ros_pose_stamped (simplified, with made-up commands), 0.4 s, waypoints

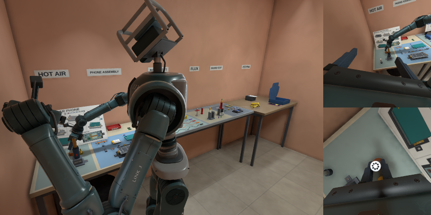R 601 -335 61, 44 0 -90, 2 -100 0, 22. L 422 175 471, 44 -86 -25, -85 -31 -43, 110. Base. Camera 92 691 637, -11 -95 -29, -99 12 0
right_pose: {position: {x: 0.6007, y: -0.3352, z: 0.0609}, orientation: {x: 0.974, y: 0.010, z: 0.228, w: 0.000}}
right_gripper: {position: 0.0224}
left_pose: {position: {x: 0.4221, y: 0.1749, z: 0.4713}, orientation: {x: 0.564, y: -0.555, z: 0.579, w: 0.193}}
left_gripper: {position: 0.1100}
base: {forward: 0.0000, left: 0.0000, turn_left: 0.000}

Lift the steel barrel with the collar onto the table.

right_pose: {position: {x: 0.6008, y: -0.3338, z: 0.0503}, orientation: {x: 0.974, y: 0.010, z: 0.227, w: 0.000}}
right_gripper: {position: 0.0126}
left_pose: {position: {x: 0.4220, y: 0.1749, z: 0.4714}, orientation: {x: 0.564, y: -0.555, z: 0.579, w: 0.194}}
base: {forward: -0.0001, left: 0.0000, turn_left: 0.000}
